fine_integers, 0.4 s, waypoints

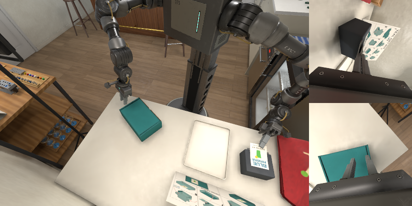R 591 -48 179, 27 -1 -96, -7 -100 0, 30. L 216 630 89, 96 13 -24, 22 15 96, 0. Base. Camera 754 509 852, -34 -49 -80, -75 65 -8
59094,-4762,17884,31057,-1112,4220,3006,21609,63045,8891,12025,15529,10950,16,0,0,0

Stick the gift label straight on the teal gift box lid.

59040,-4827,17959,31063,-1116,4233,3006,20498,58659,14625,12264,15395,10669,5,-17,1,7
